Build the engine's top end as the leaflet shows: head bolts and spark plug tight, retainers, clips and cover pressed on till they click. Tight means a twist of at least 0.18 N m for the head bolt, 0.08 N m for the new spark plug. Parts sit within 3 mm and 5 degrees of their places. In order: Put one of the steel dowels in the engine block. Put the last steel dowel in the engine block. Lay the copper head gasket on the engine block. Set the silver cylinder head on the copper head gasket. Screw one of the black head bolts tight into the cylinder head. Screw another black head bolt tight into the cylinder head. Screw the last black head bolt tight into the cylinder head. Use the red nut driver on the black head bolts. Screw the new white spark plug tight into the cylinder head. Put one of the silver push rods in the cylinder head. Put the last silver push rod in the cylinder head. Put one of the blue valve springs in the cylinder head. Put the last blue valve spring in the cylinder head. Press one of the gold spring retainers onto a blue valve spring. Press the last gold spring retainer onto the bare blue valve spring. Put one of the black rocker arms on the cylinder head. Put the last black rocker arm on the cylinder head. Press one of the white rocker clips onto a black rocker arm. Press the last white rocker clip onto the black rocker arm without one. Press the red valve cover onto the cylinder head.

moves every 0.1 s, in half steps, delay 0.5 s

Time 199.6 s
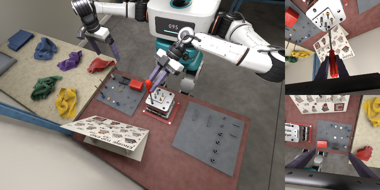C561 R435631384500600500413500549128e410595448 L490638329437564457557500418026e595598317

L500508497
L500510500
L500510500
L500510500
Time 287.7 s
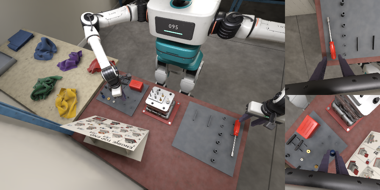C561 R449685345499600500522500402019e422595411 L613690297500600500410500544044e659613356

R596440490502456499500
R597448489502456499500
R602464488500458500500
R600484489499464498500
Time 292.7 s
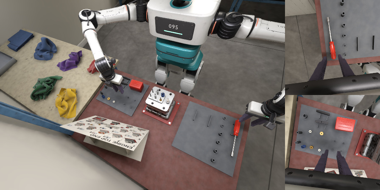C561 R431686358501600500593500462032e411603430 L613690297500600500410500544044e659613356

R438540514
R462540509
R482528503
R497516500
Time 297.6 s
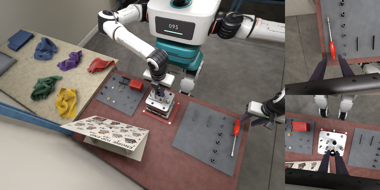C561 R503661332499600501587501451019e453586387 L613690297500600500410500544044e659613356

R500514500
R500530500
R500538500
R500538500
R500532500
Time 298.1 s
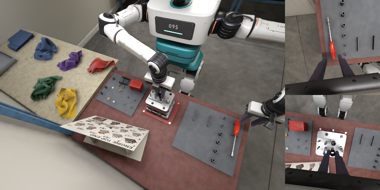C561 R503663332500600500587500451019e452588386 L613690297500600500410500544044e659613356

R501524502
R500512500
R500504500
hold
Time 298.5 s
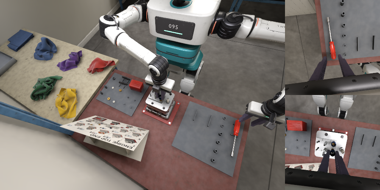C561 R503670332500600500587500451019e452591385 L613690297500600500410500544044e659613356

hold
R500500500500500500514
R500500500500500500507
hold
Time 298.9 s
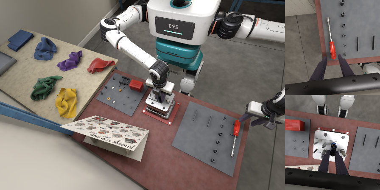C561 R503674332500600500587500451019e452593385 L613690297500600500410500544044e659613356

hold
hold
hold
R500498500
R500486500
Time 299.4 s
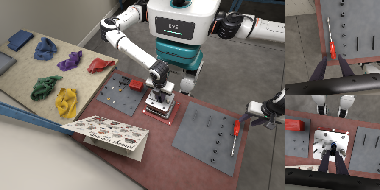C561 R503674332500600500587500451033e452593385 L613690297500600500410500544044e659613356

R500468500
R500448500
R494436502500500500506
R461446512
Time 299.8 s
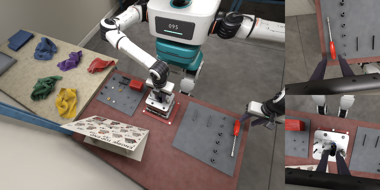C561 R503674332500600500587500451026e452593385 L613690297500600500410500544044e659613356

R426466521
R403498528
R396528531
R396546531
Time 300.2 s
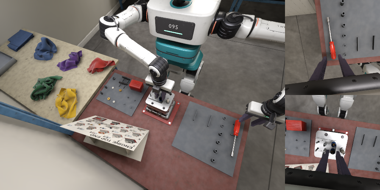C561 R503665332500600500587500451026e451588387 L613690297500600500410500544044e659613356

R397552530e437522553
R400552531e444522555
R400554531e448528554
R400554531e453530553
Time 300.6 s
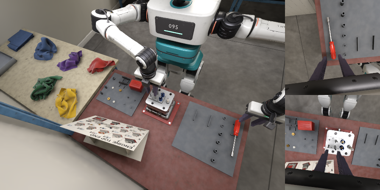C561 R486661337500600499587500451032e437587397 L613690297500600500410500544044e659613356

R400554531
R400554531
R399554529
R399554529
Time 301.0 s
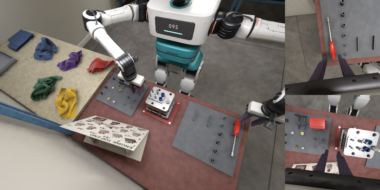C561 R464672344500600500587500451032e423593409 L613690297500600500410500544044e659613356

R400554531
R402554529
R403554528e487524532
R414550525e491520524
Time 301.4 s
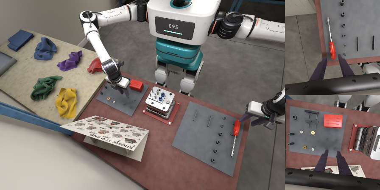C561 R442684351500600500587500451032e415601421 L613690297500600500410500544044e659613356

R427544523e493520518
R448542514
R469540509
R487528502
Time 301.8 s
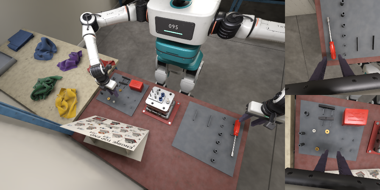C561 R420697358500600500587500451032e411607430 L613690297500600500410500544044e659613356

R497514500
R500506500
hold
hold
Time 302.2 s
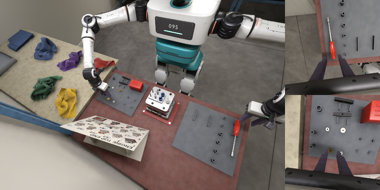C561 R406707362500600500587500451032e410612432 L613690297500600500410500544044e659613356

hold
R498512497
R497524492
R498530494
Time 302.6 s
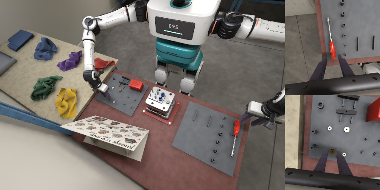C561 R405710363500600500587500451032e410613432 L613690297500600500410500544044e659613356

R500526497
R500520500
R498512501500500500468
R500506500
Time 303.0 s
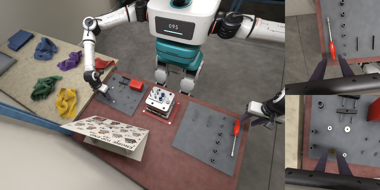C561 R404712362500600500587500451032e411614430 L613690297500600500410500544044e659613356

hold
hold
hold
hold
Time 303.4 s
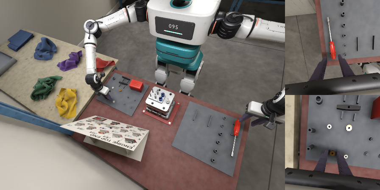C561 R404717362500600500587500451032e411616429 L613690297500600500410500544044e659613356

R500498500
R500488500
R502474499
R513448498
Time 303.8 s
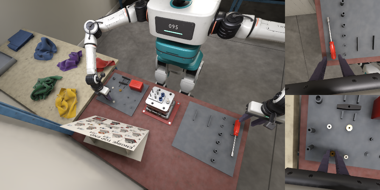C561 R404717362500600500587500451020e411617429 L613690297500600500410500544044e659613356

R531426494
R560424487
R589434482e508458484
R604442479
R606444477
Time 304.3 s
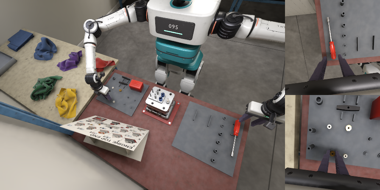C561 R404714362500600500587500451020e411615429 L613690297500600500410500544044e659613356

R606444477
R606444477
R604444479
R604446479
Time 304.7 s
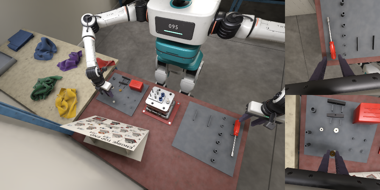C561 R420697358499600500587501451020e412605428 L613690297500600500410500544044e659614356

R605444476
R606444477e544460446
R606444477
R606444477
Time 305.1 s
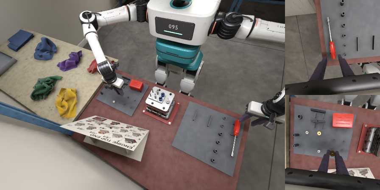C561 R443685353499600500587501451020e416599419 L613690297500600500410500544044e659613356

R605446476
R605450476
R606464477
R604480479
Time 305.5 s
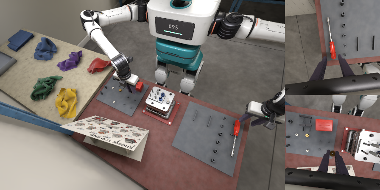C561 R466672348499600500587501451020e426590407 L613690297500600500410500544044e659613356

R587502482
R562522486
R531534491
R508534497
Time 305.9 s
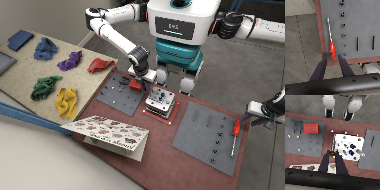C561 R490661342500600500587501451020e441585395 L613690297500600500410500544044e659613356

R498520501
R498506501
hold
hold
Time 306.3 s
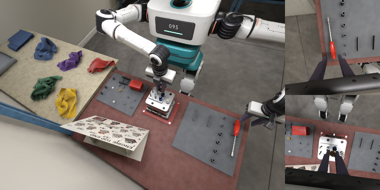C561 R506662339499600501587501451020e450585388 L613690297500600500410500544044e659613356

hold
R500502500
R500506500
R500510500
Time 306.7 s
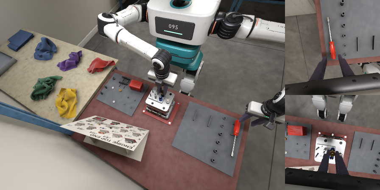C561 R507666339500600500587500451020e451588387 L613690297500600500410500544044e659613356

R500512500
R500512500
R500510500
R500510500
R500510500
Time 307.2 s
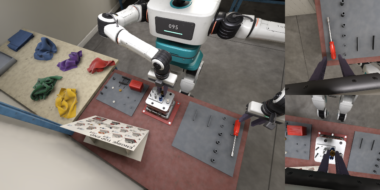C561 R507667339500600500587500451020e451588387 L613690297500600500410500544044e659613356

R500510500
R500510500
hold
R500506500
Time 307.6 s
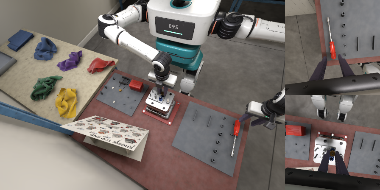C561 R507670339500600500587500451020e450589387 L613690297500600500410500544044e659613356

R500502500
R500496500
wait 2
R500500500
hold
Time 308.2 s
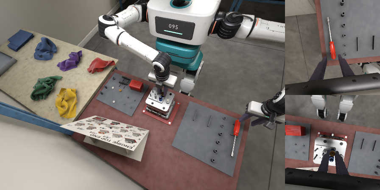C561 R507671339500600500587500451020e450590387 L613690297500600500410500544044e659613356

hold
hold
R500500500500500500514
R500500500500500500506
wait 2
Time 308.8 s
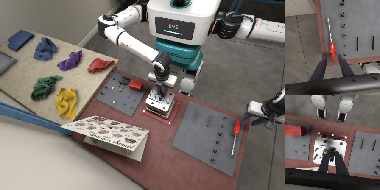C561 R507671339500600500587500451020e450590387 L613690297500600500410500544044e659613356

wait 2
R500496500
R500486500
R500474500
R500462500
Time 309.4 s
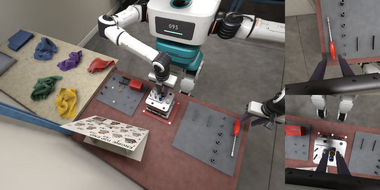C561 R507671339500600500587500451026e450590387 L613690297500600500410500544044e659613356

R490456503500500500506
R457458520
R426474538
R407504546
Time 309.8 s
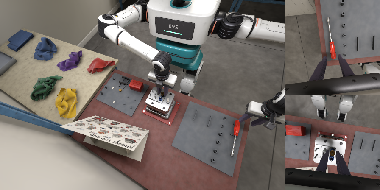C561 R507667339500600500587500451026e450588387 L613690297500600500410500544044e659613356

R401532548
R403552548
R408560547
R409564546
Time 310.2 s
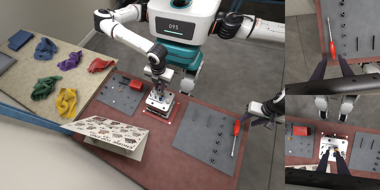C561 R498659343500600500587500451026e443584394 L613690297500600500410500544044e659613356

R408564545e446528568
R409564546
R409562546
R408564545
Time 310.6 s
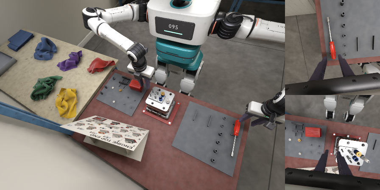C561 R477669354500600500587500451032e426590408 L613690297500600500410500544044e659613356

R408564545
R411564545
R413562544
R422556539e488522554
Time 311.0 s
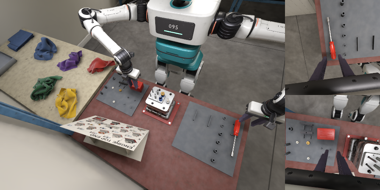C561 R457683364500600500587500451032e415597424 L613690297500600500410500544044e659613356

R436550531
R457546520
R476540511
R491526504
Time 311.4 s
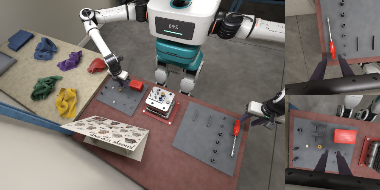C561 R439696373500600500587500451032e410604436 L613690297500600500410500544044e659613356

R498514501
hold
hold
R496512495
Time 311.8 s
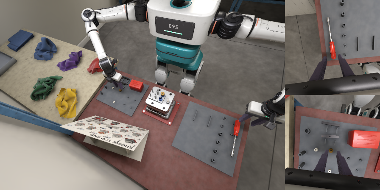C561 R427707379500600500587500451032e408609445 L613690297500600500410500544044e659613356

R494524492
R496530495
R499526498
R501520502
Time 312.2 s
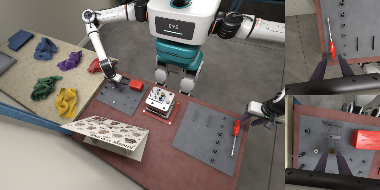C561 R427710379500600500587500451032e408610445 L613690297500600500410500544044e659613356

R500512500500500500468
hold
R500502500
hold
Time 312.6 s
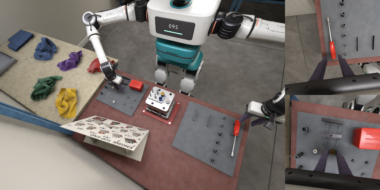C561 R426715378500600500587500451032e408613442 L613690297500600500410500544044e659613356

hold
hold
R500498500
R500486500
